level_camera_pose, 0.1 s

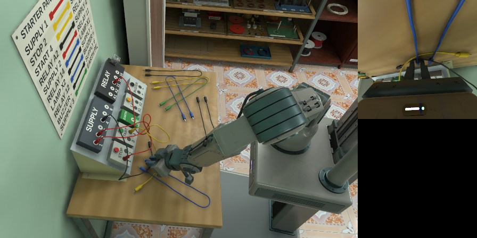R -52 873 516, -61 70 37, -51 0 -86, 15. Base. Camera 1692, 4 77 64, 100 -6 0
R487718379439570537449500414015 B500500500

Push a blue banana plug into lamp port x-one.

hold
